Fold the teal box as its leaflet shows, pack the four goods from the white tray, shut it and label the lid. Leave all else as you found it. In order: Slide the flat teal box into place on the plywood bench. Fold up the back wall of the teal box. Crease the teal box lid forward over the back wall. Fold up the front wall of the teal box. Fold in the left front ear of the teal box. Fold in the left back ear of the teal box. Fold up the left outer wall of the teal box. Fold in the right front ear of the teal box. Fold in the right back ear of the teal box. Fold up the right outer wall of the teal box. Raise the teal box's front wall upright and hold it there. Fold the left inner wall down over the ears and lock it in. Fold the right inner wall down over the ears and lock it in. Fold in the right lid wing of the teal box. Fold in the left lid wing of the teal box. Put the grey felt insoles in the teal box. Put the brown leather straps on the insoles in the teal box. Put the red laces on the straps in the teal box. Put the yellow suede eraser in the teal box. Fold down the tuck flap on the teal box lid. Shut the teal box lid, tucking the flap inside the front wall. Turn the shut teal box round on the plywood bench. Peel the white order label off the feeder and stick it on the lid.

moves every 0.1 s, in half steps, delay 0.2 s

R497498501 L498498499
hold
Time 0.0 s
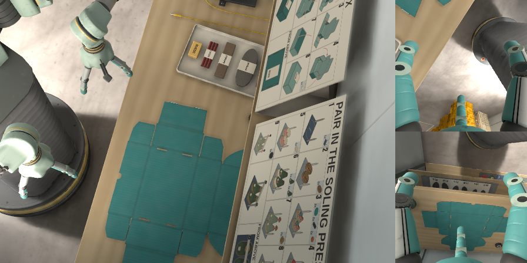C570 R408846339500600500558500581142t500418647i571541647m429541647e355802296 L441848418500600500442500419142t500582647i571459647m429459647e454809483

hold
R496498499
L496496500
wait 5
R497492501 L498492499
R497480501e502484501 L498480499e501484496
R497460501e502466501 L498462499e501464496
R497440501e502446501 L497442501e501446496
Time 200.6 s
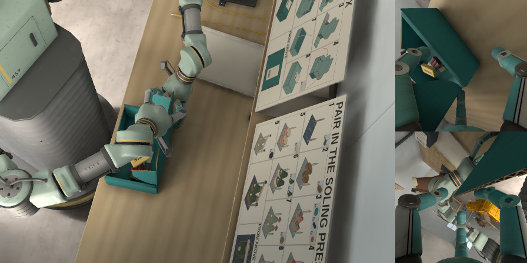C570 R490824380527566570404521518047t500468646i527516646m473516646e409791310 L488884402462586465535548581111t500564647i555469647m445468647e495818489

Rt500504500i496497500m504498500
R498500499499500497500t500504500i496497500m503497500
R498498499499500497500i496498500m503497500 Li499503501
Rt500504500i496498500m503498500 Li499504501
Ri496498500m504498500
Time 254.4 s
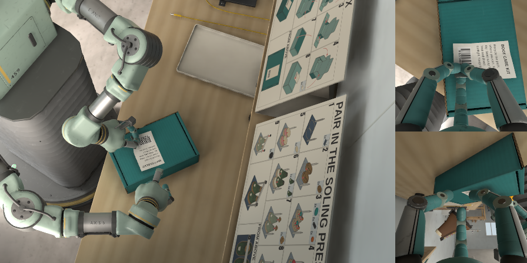C570 R485869338513577563424467556031t500476647i520512647m480512647e407816307 L465875374555581520568470433000t500506646i507496646m492495647e473791406

hold
hold
R495498524500502500500
R492500546500504500500
R488502573500506500500
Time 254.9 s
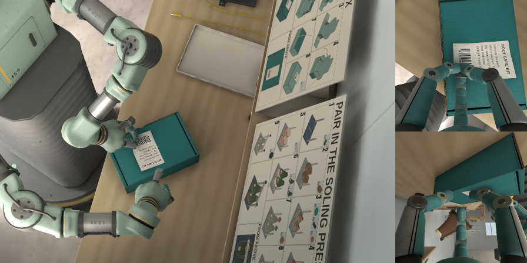C570 R485869339513577563424467556031t500476647i520512647m480512647e407816307 L465876374555581521569471434000t500506646i507496646m492495647e473791406

R484502586500508500500
R483502595500508500500
R483504595501508498500
R487514581501508498500
R490524563
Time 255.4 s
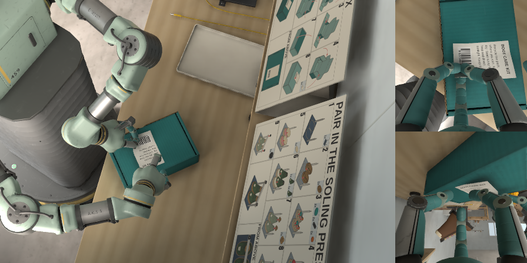C570 R482870353516577562426468559031t500476647i520512647m480512647e403819305 L465876374555581521569471434000t500506646i507496646m492495647e473791406

R492532540500504500500
R495534522
R497532512
R498526506
R499516504
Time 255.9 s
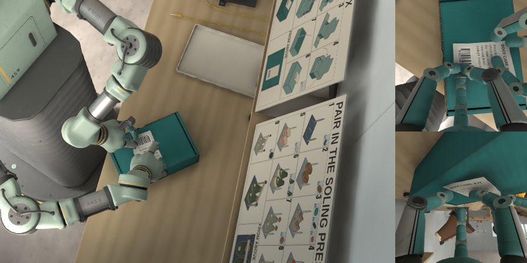C570 R481876361518577562428468561031t500476647i520512647m480512647e403823305 L465876374555581521569471434000t500506646i507496646m492495647e473791406

hold
Rt500497501
hold
Rt500496502
Rt500495502i502499500
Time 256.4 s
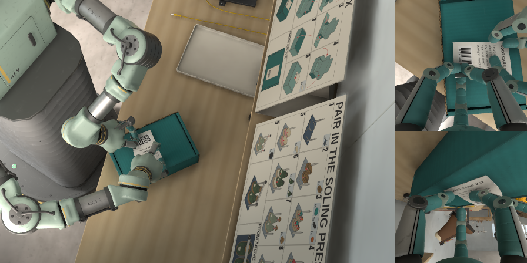C570 R482877361519576562428469561029t500479645i520513646m480512647e403824305 L465876374555581521569471434000t500506647i507496646m492495647e473791406

hold
Rt500494503
R496512505i503499501
R496514505t500493503
R496518505i503499501
Rt500492503
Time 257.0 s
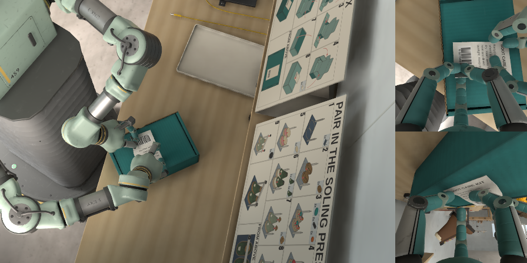C570 R482877361519576562428469562029t500479646i520512646m480512647e403824305 L465876374555581521569471434000t500506647i507496646m492495647e473791406

Rt500491503
Ri504498501
Rt500490504
hold
Rt500489504
Rt500488504
Ri505498502
Rt500487504 Lt500496498i496503498m505503497
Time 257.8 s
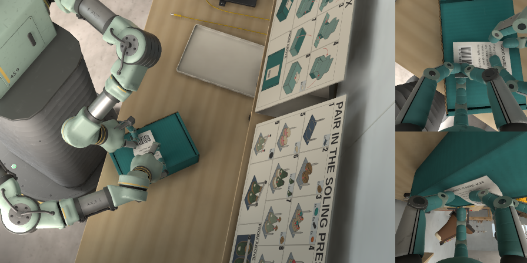C570 R482877361520576562428469562029t500479646i520512646m480512647e403824306 L465875374555581521569471434000t500506647i507496646m492495647e473791406

Lt500499499i499501499m502501499
Rt500487504 Lt500501500i501500500m499500500
Rt500486504 Lt500502500i502499500m498499500
Ri506499502 Lt500503500i503498500m497498500
Rt500486505 Lt500504500i504498500m496497500
Rt500486505 Lt500512500i510494500m489493500
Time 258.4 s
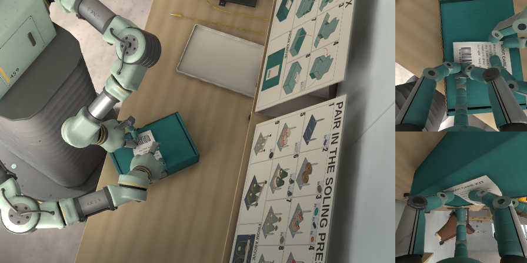C570 R481877361519576562427469561030t500478646i520511646m480512647e403824306 L465875374555581521569471434003t500508647i508495646m490495647e473791406

Rt500485505i507499502 Lt500514500i511494500m486491499
Ri507499501 Lm486491499
Lm488492499
Rt500484504
Ri506500501 Lm499499500
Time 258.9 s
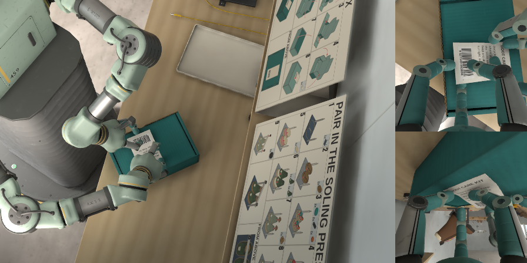C570 R481877361519576562428469561030t500478646i521511647m480512647e403824305 L465876374555581521569470434030t500523647i519489646m478489646e473791406

Lm501500501
L506498502m503501502
Ri506501502 L507496503m503501502
L507494505m503502501
L503494503m503502500
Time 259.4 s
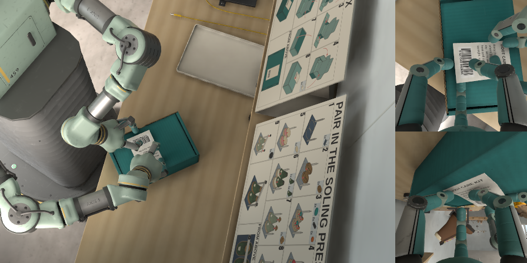C570 R481877361519576562428469561030t500478646i521511646m480512647e403824306 L465875374555581521569471434034t500524647i520488646m476486646e473791406

L496492500
L486492497
Ri507502502 L479492494
L473492491
L470492490
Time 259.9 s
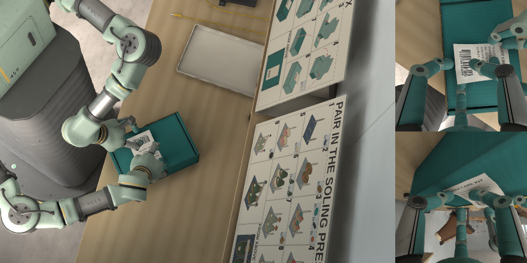C570 R481877361519576562428469561030t500478646i521511646m480512647e403824306 L465874374555581521569471434032t500524647i520488646m479488647e472790406

L469490492499500502500
Ri507502503 L475486498493496506500
L482480508486488514500
L488472519476480523500
Ri507503503 L493466527468472530500
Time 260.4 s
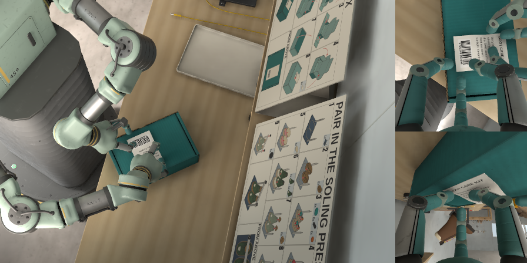C570 R481877361519576562427469561030t500478646i521511646m480512647e403824306 L459873372554582521570471435032t500524647i520488646m479488647e471790404

L510464534459464537500
L533468537452458543500
L568476540449454546500
L596488541448452548500
L615496540448452548500
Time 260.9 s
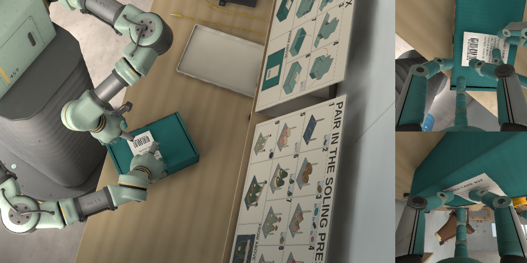C570 R481877361519576562427469561030t500477646i520512647m480512647e403824306 L459867377532594508587474457032t500524647i520488646m479488647e487793426

Ri508503502 L624500539447452550500
L622504534446452549500
L615508529446452549500
Rt500484504 L604514520446452547500
R497520503 L592520513447452545500
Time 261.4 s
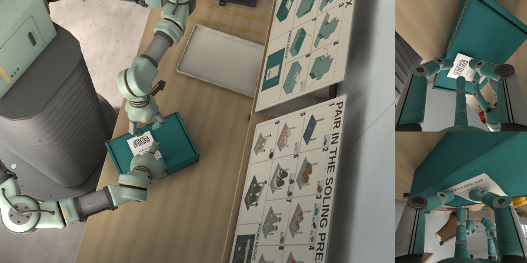C570 R481877361519576562428469561030t500478646i520512647m480512647e403824305 L479867383502598480600496492032t500524647i520488646m479488647e498810465

L575528507454458540500
L557536504463466533500
L536542502477480521500
L517546500
L504546500
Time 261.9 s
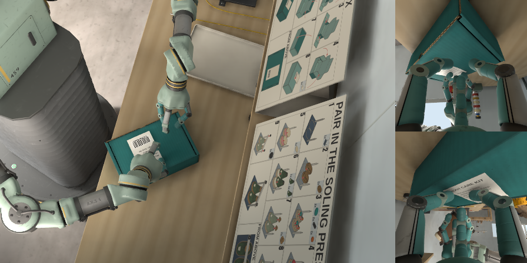C570 R481877361519577561428469562030t500478645i520512646m480512647e403824305 L494871384487585449596525516032t500524647i520488646m479488647e495826485

L500542500
L498530499500498500500
L497520501
Ri508503503 Lt500503502
Rt500485504 Lt500505502i502500501
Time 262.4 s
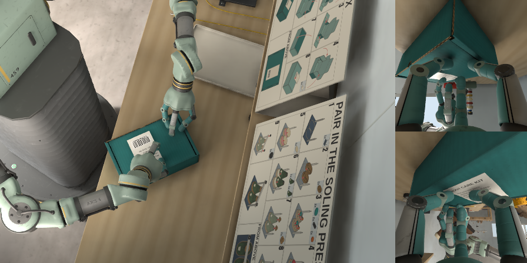C570 R481877361519577561428469562031t500477646i521512646m480512647e403824306 L496877384487582445594527518029t500521645i520488646m479488647e493830486

Li502501501
Lt500507503i503501501
R499518504t500480504i513505502m496502500
R497506503t500475503i518508502m492504500 L493520501t500508503
R497490503499500504500t500473503i519509501 L494522500t500509504i504501502
R494478500491498505500t500473503i519509501 Lt500510504
R488470497482496508500
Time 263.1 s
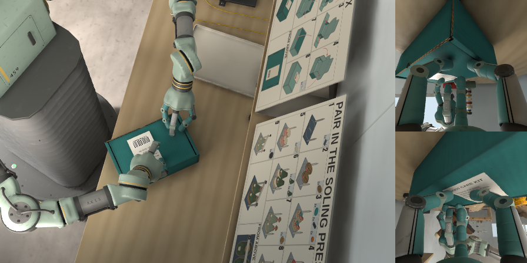C570 R481876362519576562428469561040t500473646i524514646m475514647e403824306 L496878384487582445594527519029t500520645i519487646m479488647e493830486

R474474494464488514500t500492501i503501500m501500500 L493522501t500511504i505502502
R462482493445482519500t500518496i480490495m513493495 Lt500512505
R451490493430478524500t500536490i464481486m527485486 Lt500513505i506502502
R447498492420476526500t500502499i498500500m497502501 Lt500514505
R446502489419476525500t500497502i505503503m489506504
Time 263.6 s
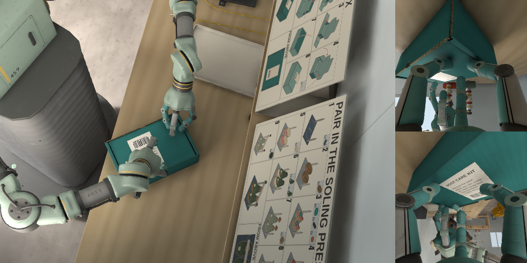C570 R477873361510588547426475562049t500462647i530516646m478513645e408811307 L496877384487582445594527519029t500520645i519487646m479488647e493830486

R449506488421476524500t500490504 Lt500515505i507502502
R459512490438482520500 Lt500516505
R471520492455486514500 Li508502502
R483526495t500501500 Lt500517505
R493528497 Lt500518505
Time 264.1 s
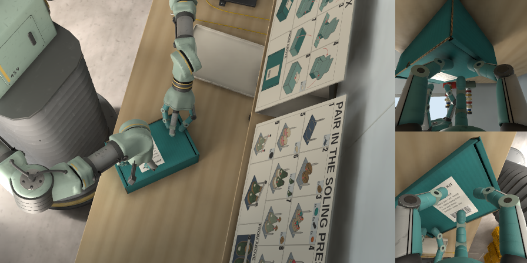C570 R468874358493600500419494559048t500467646i528516647m473516646e418795318 L496877384487582445594527519029t500521646i519488646m479488647e493830486

R496520499 Li509502502
Lt500519505
R498506499 Lt500519505
Li509501502
Li510501502
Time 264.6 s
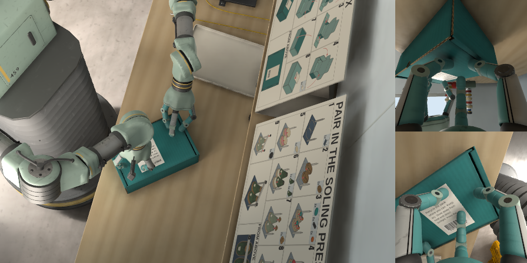C570 R466878357491599492418497557048t500468646i528516647m472516646e420796320 L496877384487582445594527519030t500522646i519489646m479488647e493830486

hold
Rm499500501 Li510500502
Rt500499501
R500506500 Li510500502
R513508505m498500501 Li510500502
R527510513
R540510518
R547512523499500502500t500497501 Li510499503
R550512525t500496501m496500501
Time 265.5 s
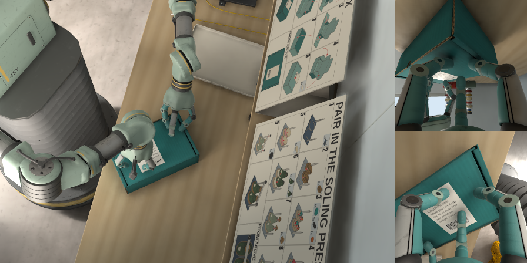C570 R469878358491599492418497557046t500470646i528516647m474517646e422796323 L496877384488582445594527519031t500523646i520489646m479488647e493830486

R550512527t500495501m495500501
R547512528m494500501 Li511498503
R539512531t500494502m493500502
R519512533t500494502m492500502
R497512535t500493502m491500502
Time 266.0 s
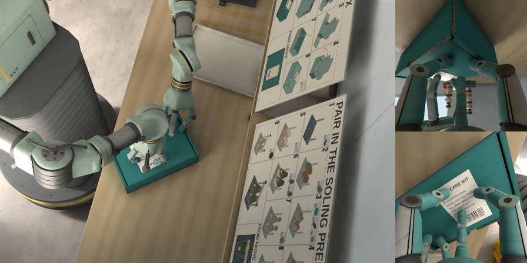C570 R478878363491599492418497557045t500470646i528516647m475516646e427798331 L496877384487582445594527519031t500523646i520489646m479488647e493830486

R474512522
R458512507m492502502 Li511497504
R449512492
R443512481t500503501m495504502
R441512476t500504500m497504502
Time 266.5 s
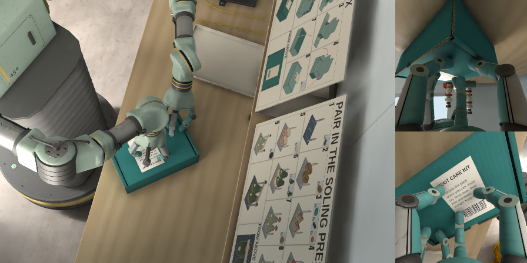C570 R475878366492599491418499557054t500461647i528516647m468512646e427797331 L496877384487582445594527518031t500522646i520489646m479488647e493830486

R441512474t500505500
R442514479m501504501
R445512486t500504499 Li512496504
R455512505m504506501
R469512522m505506502
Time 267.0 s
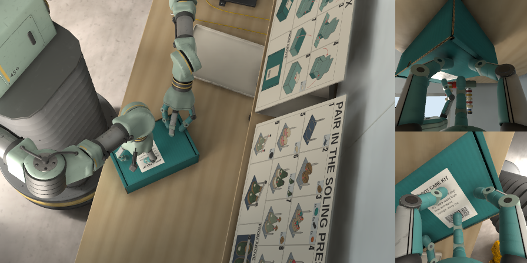C570 R466878363492599492418498557053t500466647i528516647m465512646e421796322 L496877384487582445594527518031t500522646i520489646m479488647e493830486

R494512530m505507502
R518512531m504508502
R534512529t500501500m502510502
R544510529m498510502 Li513495504
R549510528t500498501m494507502 Lt500517505
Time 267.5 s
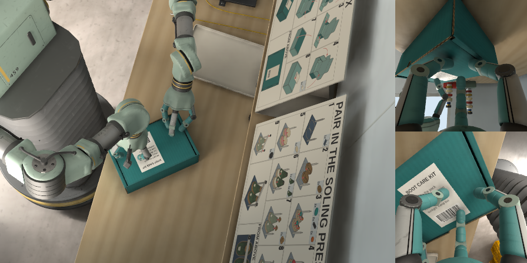C570 R465878366491599492418497557044t500470646i528516647m478517646e423796325 L496877384487582445594527518031t500523646i520489646m479488647e493830486

R552510527t500496501
R550510525t500495502m490502503
R547512521t500494502m489500503 Li513494504
R534512516t500493502m488498503 Lt500517504
Rt500493502m488497502
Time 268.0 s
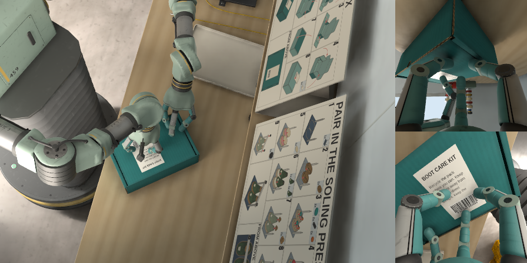C570 R474878371490599492418497557046t500471646i528516647m478523646e428798333 L496877384487582445594527518031t500523646i520489646m479488647e493830486

Rt500492502m487497502
Rm487496502
Rt500492502m487496502 Li514493504
Rt500492502m487496502
R502510501t500487502i504502500m485500502 L497522501t500521504i518490503m496498500
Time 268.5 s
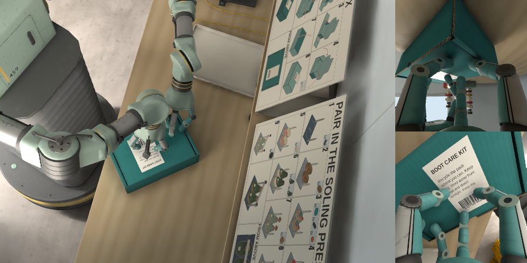C570 R476878372490599492418497557048t500469646i528516647m475521646e430798336 L496877384487582445594527518031t500523646i520489646m479488647e493830486

R503500499t500477501i511507500m476504501 L497508501t500531502i527485501m489494500
R501486498t500467499i518511500m466510499 L497492501t500543500i537479499m482490500
R496470494t500466497i517510500m464513497 L497474503t500552496i545477495m478488500
R488452487t500483498m471513496 L498458510504500500500t500547495i540480493
R472434467503500497500t500503500m497504499 L492442531512500496500t500530494i529487492
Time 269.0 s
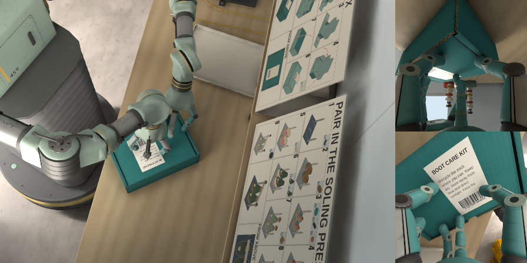C570 R477877372490599492418496557098t500438646i542525647m445526646e429797335 L496875384487583445594528519081t500551646i545473647m464479647e494829486

R454424443507500494500t500511502m512499502 L487426559523500492500t500508499i510497498m498499499
R433424415511500489500t500510502m516496503 L481412589534498486500t500475504i474514504m513507498
R419428392514500486500t500505501m512497502 L477412611544498481500t500456503i452526501m529516493
R409434377518500483500 L479418617547498480500t500485503i487506504m497498500
R408436374518500483500m503499500 L482430609544498481500t500502501i499500501
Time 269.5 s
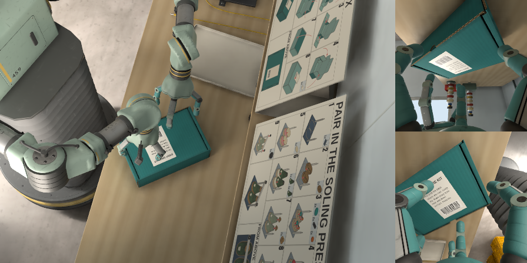C570 R469865361494600496418497557098t500443647i548528647m449529647e419788321 L494863395491590458595520523083t500555646i547473645m466481645e495817490

R414442383518500483500 L486444589536498485500t500508501m481489503
R423448398514500486500 L487456568528500490500
R438460419513500490500 L491472544517500494500
R454468438509500493500 L495484524
R470480462506500496500
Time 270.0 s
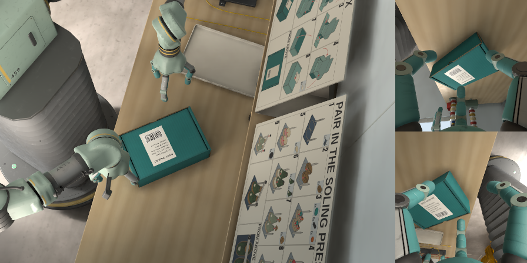C570 R454854340505600507418500557096t500444647i548528647m452528647e392785299 L492853412501598479596505526090t500553647i546473646m455474647e494804494

L499496504503500499500
hold
hold
hold
hold
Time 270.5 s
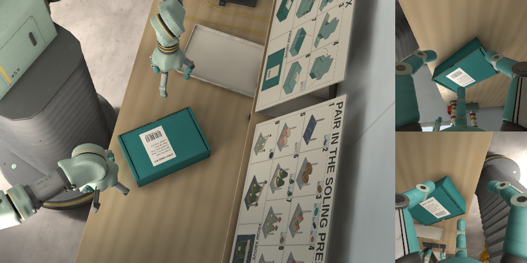C570 R451852335506599510418500557096t500444647i548528647m452528647e386785296 L492852414501598481596504527090t500553647i546473646m454474647e494803494

hold
L496498499
L495498496
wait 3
L497498501
hold
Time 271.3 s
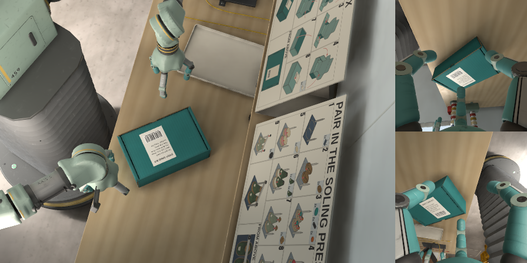C570 R451852335506599510418500557096t500444647i548528647m452528647e386785296 L491853413501598481596504527090t500553647i546473646m454474647e495803494

hold
hold
hold
hold
hold
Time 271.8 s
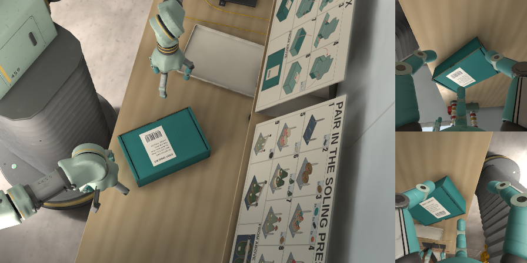C570 R451852335506599510418500557096t500444647i548528647m452528647e386785296 L491853413501598481596504526090t500553647i546473646m454474647e495803494

hold
hold
hold
hold
hold
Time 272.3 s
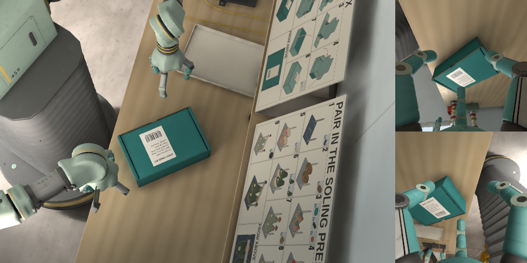C570 R451852335506599510418500557096t500444647i548528647m452528647e386785296 L491853413501598481596504526090t500553647i546473646m454474647e495803494

done
